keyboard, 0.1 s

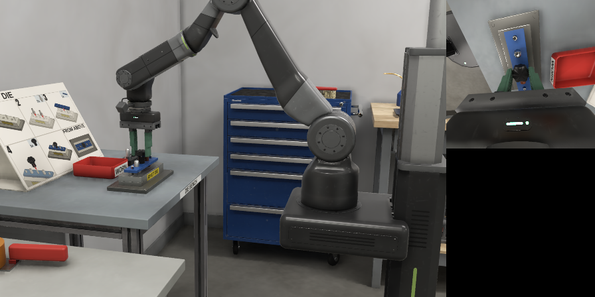R -240 336 1439, 0 100 0, -94 0 33, 33. Base. Camera 428, 0 22 98, 100 0 0

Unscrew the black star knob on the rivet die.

> q12 x10
